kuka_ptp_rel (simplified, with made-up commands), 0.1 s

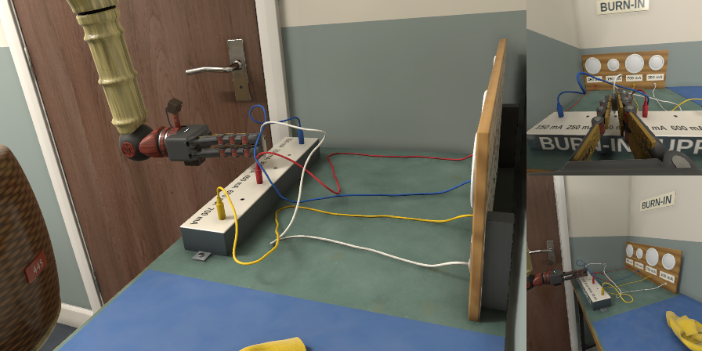R joints -50 32 61 82 -113 89 -4, 566 240 98, 95 -30 1, -30 -95 -1, 11. Torso joints 261. Base. Camera 689 -670 411, -12 91 -39, 99 7 -12

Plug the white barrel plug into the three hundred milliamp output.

PTP_REL {A1 0.58, A2 0.31, A3 -0.13, A4 -0.31, A5 -0.57, A6 -0.09, A7 -0.10}
GRIP(0.3)
